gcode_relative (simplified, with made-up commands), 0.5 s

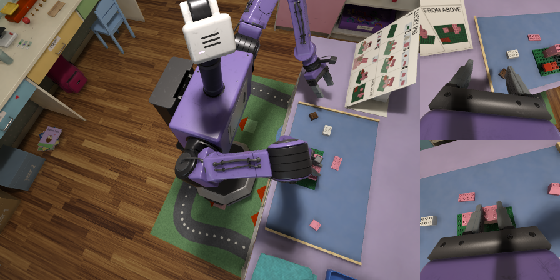R 482 -26 106, 73 0 -68, 0 -100 0, 30. L 428 346 146, 66 -25 -71, -34 -94 0, 72. Base. Camera 258 -362 1077, -24 30 -92, 92 36 -13

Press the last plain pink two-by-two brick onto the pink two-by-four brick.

T1 G91 G1 X0.4 Y-0.3 Z-11.1 A0.2 B0.8 C-0.1 S0.0
